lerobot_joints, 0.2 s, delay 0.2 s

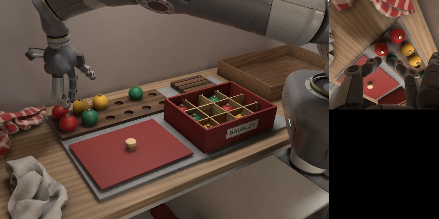R joints -16 72 -55 65 30 79 33, 750 -145 131, 0 -9 -100, 1 -100 9, 12, tips 0 -19 175, 30 123 158, 0 17 178, -30 125 157. Torso joints 817. Base. Camera 308 712 628, 15 -86 -49, -98 -19 3
{"j1.pos": -16.5, "j2.pos": 71.5, "j3.pos": -55.5, "j4.pos": 64.8, "j5.pos": 29.7, "j6.pos": 78.7, "j7.pos": 32.8, "grip.pos": 8, "thumb_x.pos": 0.0, "thumb_y.pos": -18.8, "thumb_z.pos": 175.5, "index_x.pos": 30.3, "index_y.pos": 123.2, "index_z.pos": 158.4, "middle_x.pos": 0.0, "middle_y.pos": 16.6, "middle_z.pos": 177.9, "ring_x.pos": -30.3, "ring_y.pos": 124.8, "ring_z.pos": 156.8, "t1.pos": 817.2, "forward.pos": 0.0, "left.pos": 0.0, "turn_left.pos": 0.0}

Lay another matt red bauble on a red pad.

{"j1.pos": -16.1, "j2.pos": 73.6, "j3.pos": -56.4, "j4.pos": 62.4, "j5.pos": 31.3, "j6.pos": 79.7, "j7.pos": 35.0, "grip.pos": 8, "thumb_x.pos": 0.0, "thumb_y.pos": -18.9, "thumb_z.pos": 175.4, "index_x.pos": 30.3, "index_y.pos": 125.4, "index_z.pos": 156.9, "middle_x.pos": 0.0, "middle_y.pos": 15.9, "middle_z.pos": 177.8, "ring_x.pos": -30.3, "ring_y.pos": 124.7, "ring_z.pos": 156.9, "t1.pos": 814.5, "forward.pos": 0.0, "left.pos": 0.0, "turn_left.pos": 0.0}
